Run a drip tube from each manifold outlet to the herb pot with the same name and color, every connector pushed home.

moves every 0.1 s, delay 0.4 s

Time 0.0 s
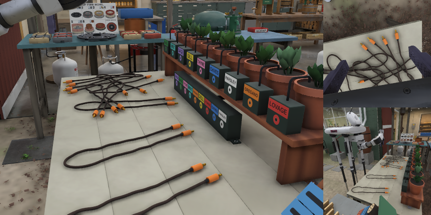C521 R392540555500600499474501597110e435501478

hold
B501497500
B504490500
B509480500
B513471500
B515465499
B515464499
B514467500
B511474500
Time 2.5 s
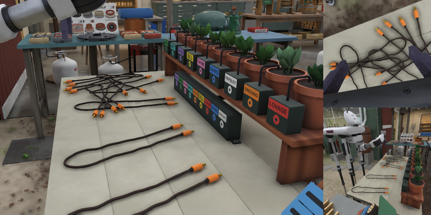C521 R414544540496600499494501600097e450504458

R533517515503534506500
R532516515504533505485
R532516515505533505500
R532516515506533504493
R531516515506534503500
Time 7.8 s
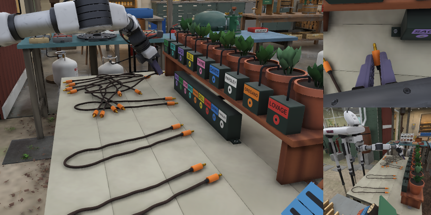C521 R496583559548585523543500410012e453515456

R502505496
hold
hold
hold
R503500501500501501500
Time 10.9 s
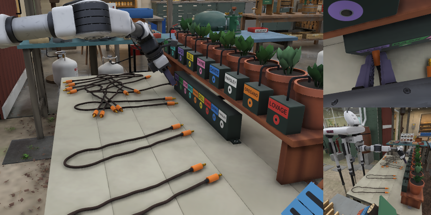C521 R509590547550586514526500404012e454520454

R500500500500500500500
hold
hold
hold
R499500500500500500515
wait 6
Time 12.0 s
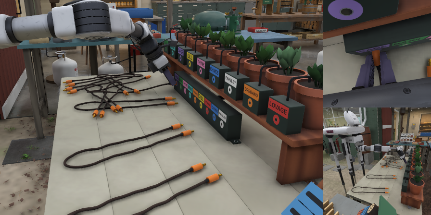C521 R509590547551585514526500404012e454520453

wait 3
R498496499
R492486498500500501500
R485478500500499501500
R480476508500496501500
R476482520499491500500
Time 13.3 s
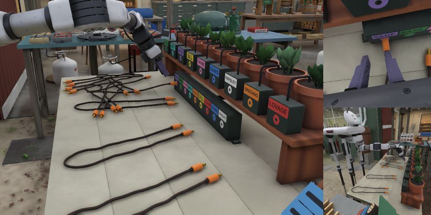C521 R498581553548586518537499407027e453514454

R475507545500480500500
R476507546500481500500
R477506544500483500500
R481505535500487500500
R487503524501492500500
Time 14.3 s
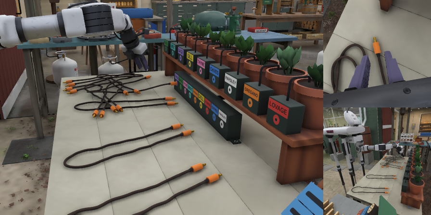C521 R477585591531586540579500439027e452522477

R504509504
R508518508501500499500
R509523510
R508521508502500499500
R505517506
R503515503
R501509502
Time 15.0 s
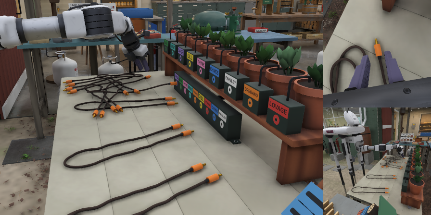C521 R478590593531586541579500439027e452526480

hold
hold
R500500500500500500473
hold
hold
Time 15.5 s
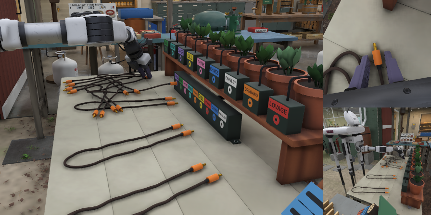C521 R480597596532585542580500439027e451530482

hold
hold
hold
hold
hold
R502490495
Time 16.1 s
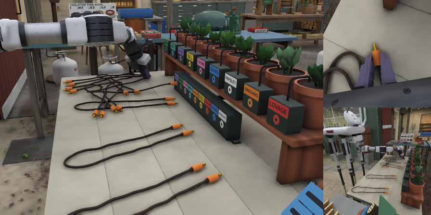C521 R480597596532585542580500439012e451530482

R504480489500502500500
R509470477500507500500
R512468468500511500500
R516468460500516500500
R518470457499518500500
R519473455499519500500e499473473
R519475455500519500500e498475472
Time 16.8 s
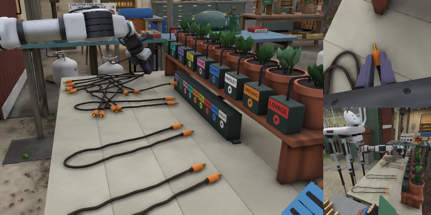C521 R483589589534585540576500435012e452526478

R520477455500519500500e498481475
R522479455500518500500e497483474
R524481456499517500500e496484477
R523482458499516500500e496487479
R520485466500512500500
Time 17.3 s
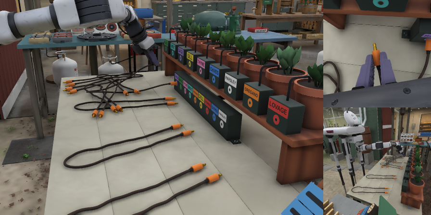C521 R493573566546585526549500413012e453512460

R515490476500508500500
R508496488500504500500
hold
R500500500
hold
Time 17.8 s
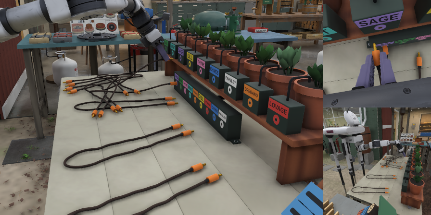C521 R504565547551585515527500404012e451506451

hold
R503500501500500501500
R506500502499500502500
R509500502
R509500502
R509500502
R509500503
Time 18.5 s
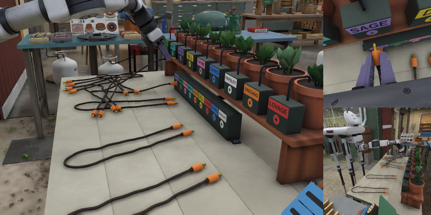C521 R505565546551585514526500403012e451507451

R511500502
R511500501
R510500501
R511500501
R511500501
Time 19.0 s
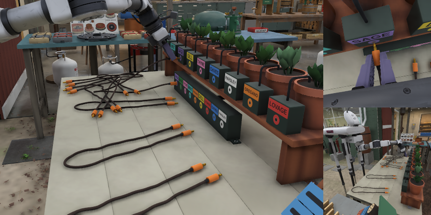C521 R509565548550586513526500403012e452508454

R511500501
R511500501
hold
hold
R504500500
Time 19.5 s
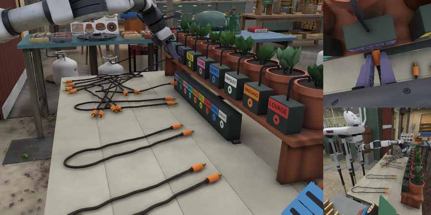C521 R512565548548587513526500404012e452509456

R501500499500500499500
R499500499500500500500
R498500499
hold
hold
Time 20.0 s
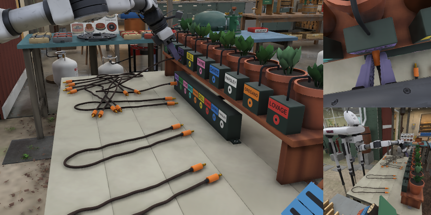C521 R513565548549586513526500404012e452509456

R500500500500500500500
hold
hold
hold
R499500500500500500515
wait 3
R500499500
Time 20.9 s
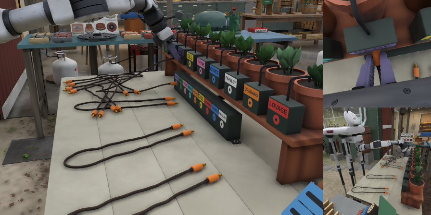C521 R513565548549586513526500404012e452509455

R495493498
R488485496499500501500
R479484493
R474491489500502500500
R474505479500503499500
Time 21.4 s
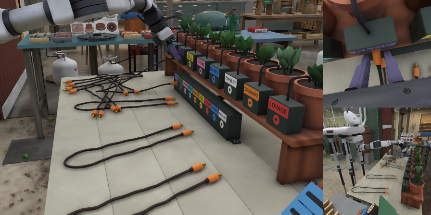C521 R512565548549586513526500404027e452508455

R478517469500505499500
R484529463500506500500
R489537463501507499500
R493542465501506499500
R495542469500506499500
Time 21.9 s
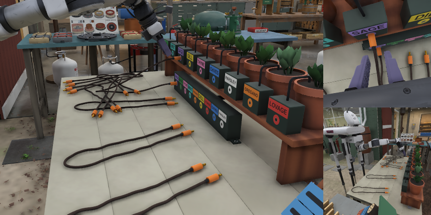C521 R501562542550586511524499403027e449503445

R497534475500505500500
R498526482500503500500
R499514489
R500506495
hold
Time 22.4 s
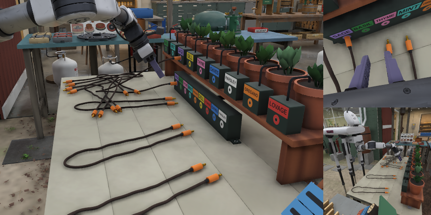C521 R497580524552585507513500401027e449510433

hold
hold
R507508501
R514517501
R517523501
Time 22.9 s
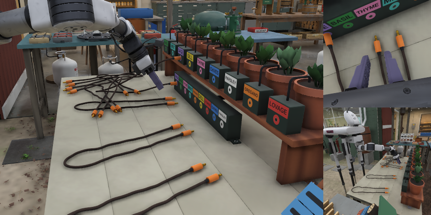C521 R497585520552585506511500401027e448511431

R514521500
R509518500
R505515501
R502509501
R501504500
hold
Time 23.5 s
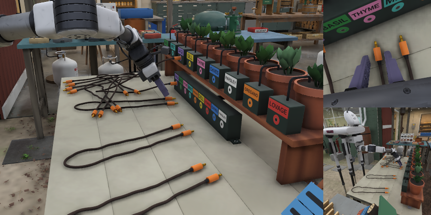C521 R503594521552585506511500401027e450518433

R500500499500500500473
hold
hold
hold
hold
hold
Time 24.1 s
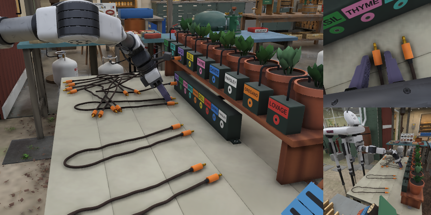C521 R504597521552585506512500401027e451519433

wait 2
R501493500
R502486500
R503483499500498500500
R505487499500496500500
R508492499500493499500
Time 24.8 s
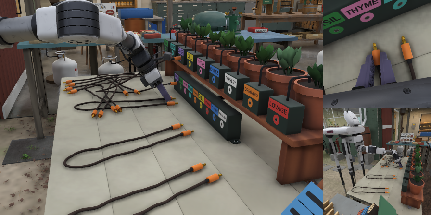C521 R504597521552585506512500401012e451519433

R510495498500491499500
R510497498500492499500
R508498498500494499500
R505499499500496499500
hold
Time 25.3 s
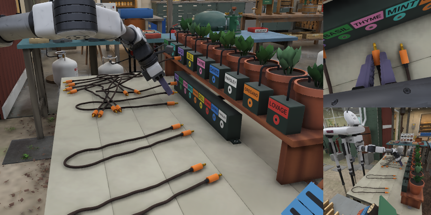C521 R506591521552585510518500402012e449516431

hold
hold
hold
hold
R504501501500500501500
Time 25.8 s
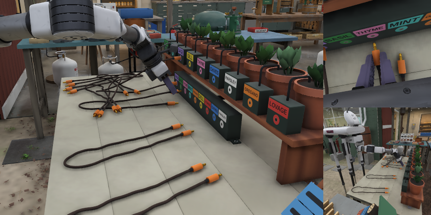C521 R509590520552584514526500403012e449516429

R507501502500500502500
R509501503
R509500503
R510500503
R511499502
R511499502
R512499502
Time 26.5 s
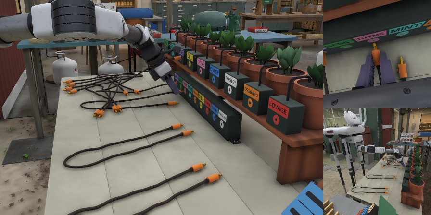C521 R512590521551585514526500403012e449517430

R512499502
R513499502
hold
hold
hold
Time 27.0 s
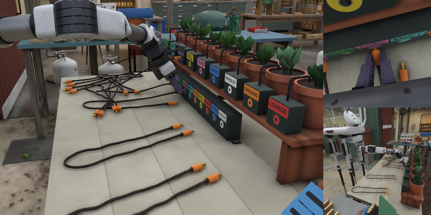C521 R514590521549586513526500403012e450518433

R513499501
R514499501
R515499501
hold
hold
R513499501501501496500
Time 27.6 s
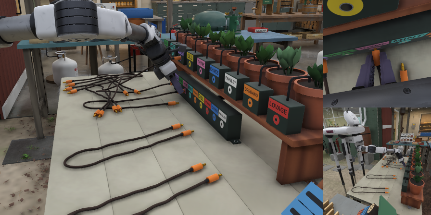C521 R515590522548587513526500404012e450518433

hold
hold
R506499500501500498500
R501500499500500499500
R499500499
R497500499500500500500
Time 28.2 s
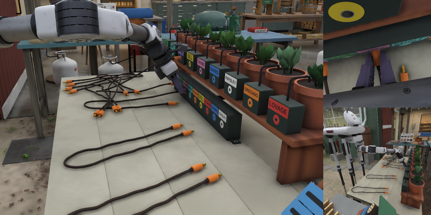C521 R516590522548587513526500403012e451518434

Re499496499
hold
hold
R500500500500500500500
hold
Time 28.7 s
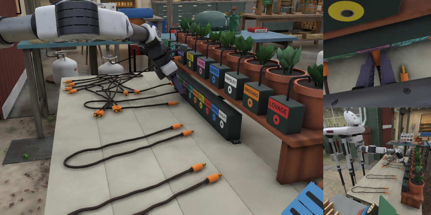C521 R516590522549586514526500404012e450518433

hold
hold
R499500500500500500515
hold
hold
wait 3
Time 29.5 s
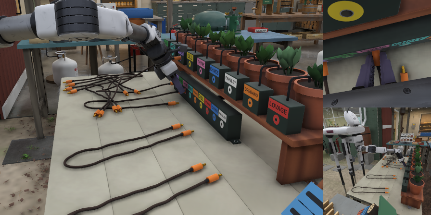C521 R516590522549586514526501404012e450518433

R500499500
R495491498
R490481496499500501500
R487475490
R488476481500498500500
R492483466500496499500
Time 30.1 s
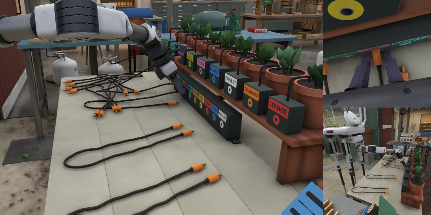C521 R515590522549586514526501404027e450517433

R495490454500495499500
R496497446500494500500
R497501444501494500500
R498504443500493499500
R499506443500493499500
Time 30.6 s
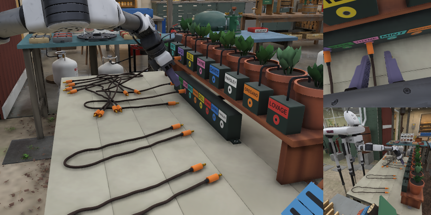C521 R511580514548586515529500404027e446511424

R499506443500493499500
R499506443500493499500
R498506443500493499500
R498507443500494500500
R498507444500494500500
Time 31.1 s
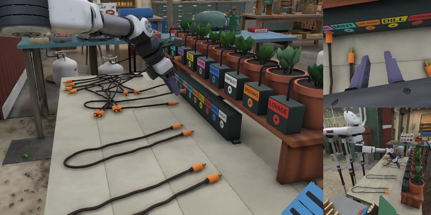C521 R509581484547586521540500409027e428512396

R499506447500494500500
R499505456501496499500
R499504468500497499500
R500502482
R500501493
